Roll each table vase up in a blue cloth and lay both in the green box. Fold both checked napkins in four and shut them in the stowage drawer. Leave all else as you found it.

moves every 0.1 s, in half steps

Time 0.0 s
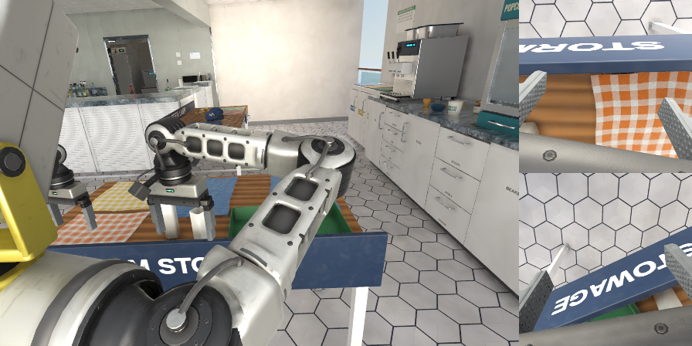C522 R457585375500600500404500527110e524540352 L365602417500600500404500526110e320532362

hold
R514492492504508498500 L509488496504502498500
R536480482507518492500 L523470493509506496500
R551472477511526490500 L531456488513508494500
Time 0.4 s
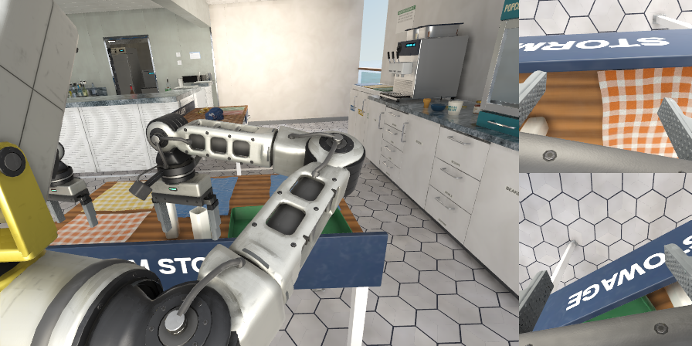C522 R462582372504600504407502535110e527539349 L368598416502600505404501529110e320531361

R555470475512528488500 L532454489514510492500
R555470475511528486500e527460458 L532456489515510495500
R555470475510528487500e525450450 L532456489515508495500
R555470475512528488500e525460450 L532454489514508492500
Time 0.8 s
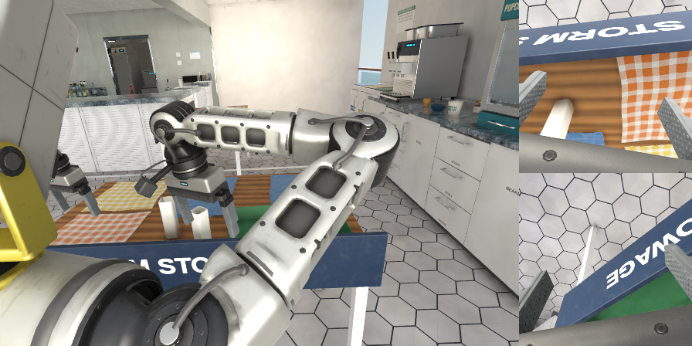C522 R474575366515598511417506555110e533530340 L375587414508598516407502536110e317530357

R555470475512528488500e520460447 L532454489514510492500
R553470474510526487500e518458443 L534456490513510494500
R553470474510526487500e514458441 L535456488513508494500
R555470475510528487500e513458436 L532454489513508494500
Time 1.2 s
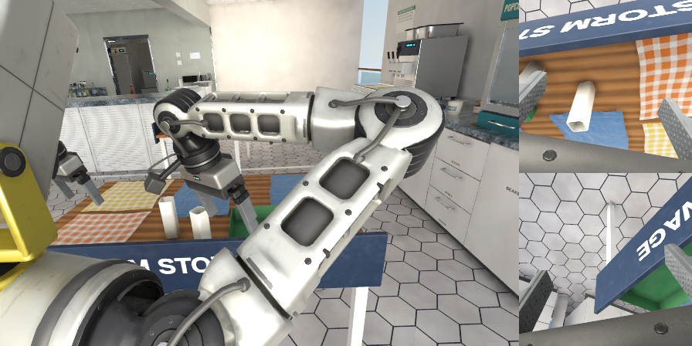C522 R485569361525596514429508570110e538522327 L382579411513596524409502542110e317528354

R555468475510528487500e511464434 L532454489514508492500
R553470474512528488500e509472438 L535454488514510492500
R553470474512528488500e510478441 L534454490513510494500
R554470472510526487500e510488448 L532454489513508494500
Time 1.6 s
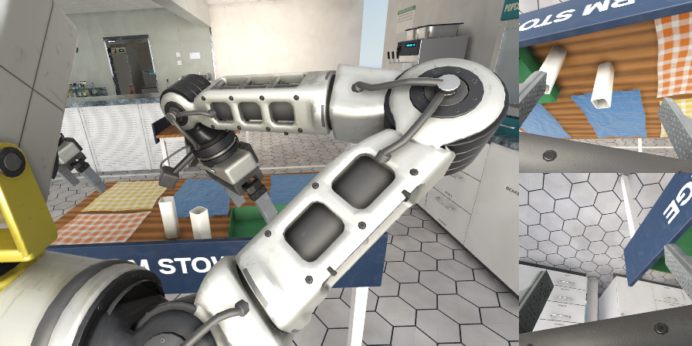C522 R498562354538591516449507586110e540515313 L390567409521592534413502549110e317526352

R554470472510526487500e512498456 L533454487514508492500
R554468472512528488500 L533454487514510492500
R554468472512528488500 L532454489515510495500
R554470472510528487500e506498455 L532454489515508495500
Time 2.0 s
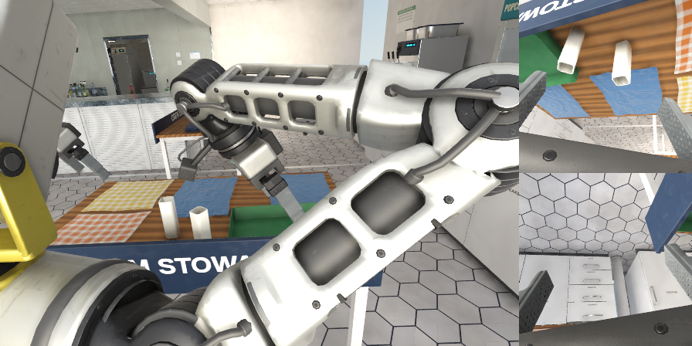C522 R510555348549586514468503595110e543516303 L397557406528586542416500555110e318523350

R554470472510528487500e495484439 L535454488514508492500
R538476479508520491500e493484449 L524466491510508495500
R517488491e494492478 L509486496
hold
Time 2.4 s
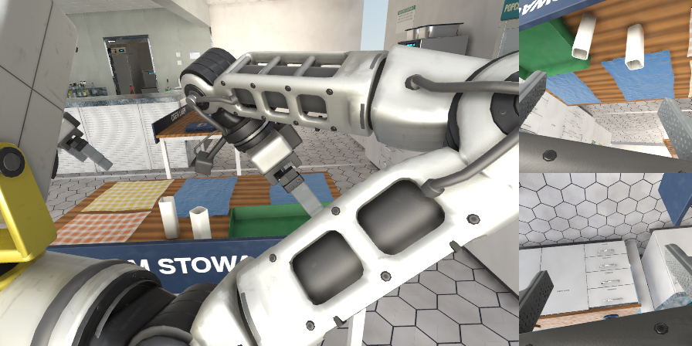C522 R517551344555583511480500598110e543514293 L401551404533583546419499558110e319520349

hold
hold
B500500497
B500500491
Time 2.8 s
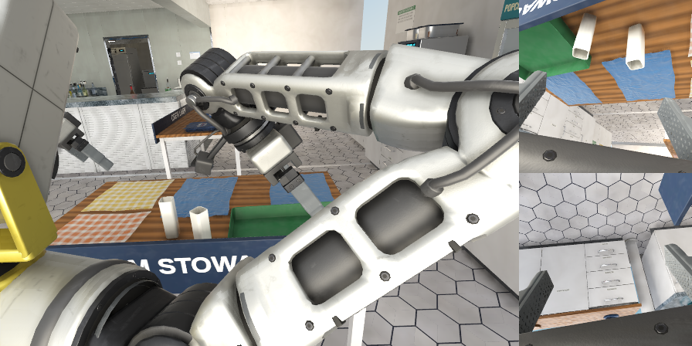C522 R517551344555583511480500598110e543514293 L402551404533583546419500559110e319520350

B500500482
B500500472
L502500501 B500500463
R501502498500502500500 B500500455
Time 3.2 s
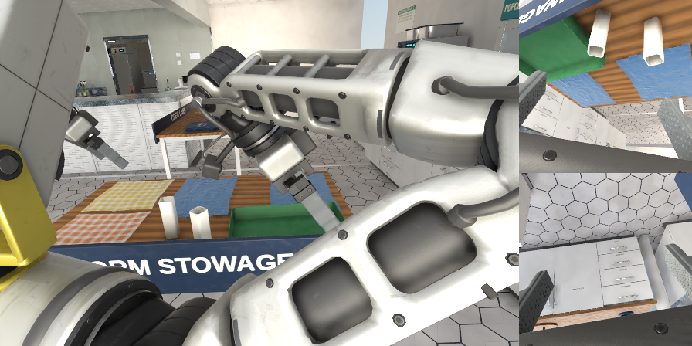C522 R521551337556583507488500599110e542514284 L410551406536583543424500565110e324520358

L503500499 B500500448
R501500498 B500500441
B500500435
B500500431
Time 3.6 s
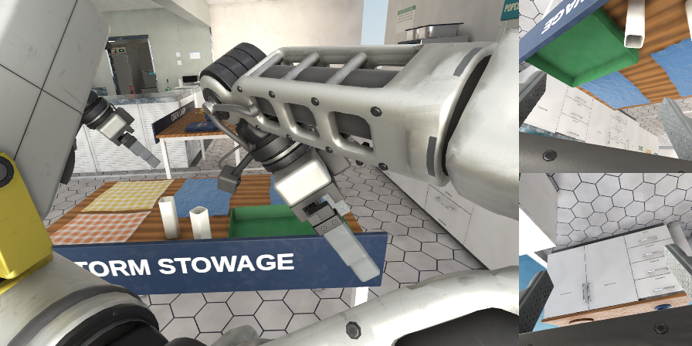C522 R527551316556583495509500600110e538514263 L434551407544583535439500579110e337520375

B500500427
B500500423
B500500421
B500500421
